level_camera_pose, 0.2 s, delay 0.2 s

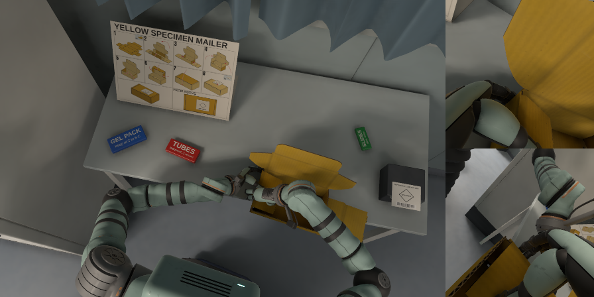R 124 1203 273, 1 100 8, -96 -1 27, 63, tips 12 2 105, 17 78 106, 4 78 106. L 144 1216 338, 92 32 -22, -5 -47 -88, 80, tips 12 5 103, 18 -87 105, 3 -87 105. Base. Camera 2070, 0 94 35, 100 0 0
R531801318501600508404499527063t500500500i500500500m500500500 L536804334592532478495453412080t500500500i500500500m500500500 B500500500

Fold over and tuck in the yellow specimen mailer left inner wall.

R531805318499600509405496531054t500503500i500497500m500493500 L536804334592532478495453412079t500499500i500500501m501500500
